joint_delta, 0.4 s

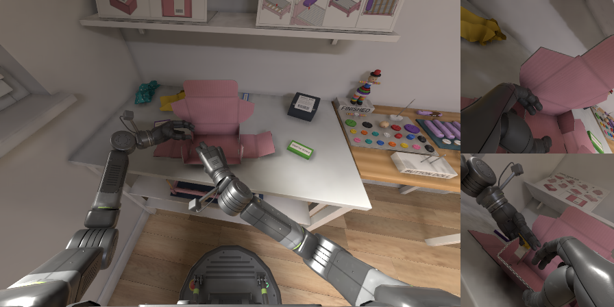R joints 26 10 -56 116 -26 -52 44, 461 97 54, 61 31 -73, 65 34 68, 42, tips 15 17 125, 23 74 125, 6 74 125, -10 40 66, -22 39 59. L joints 29 24 -3 88 85 -62 34, 563 158 86, -5 -98 -20, -98 1 18, 44, tips 15 -18 124, 23 -76 125, 6 -76 125, -10 -40 66, -22 -39 60. Torso joints 216. Base. Head 0 46. Camera 127 0 515, 61 0 -79, 0 -100 0

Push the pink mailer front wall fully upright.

R554482514478552482481488t500503500m500500500r500500499l500500499 L498501495492495492514501t500500500i500500500m494499500r500500500l500500500 B500500500
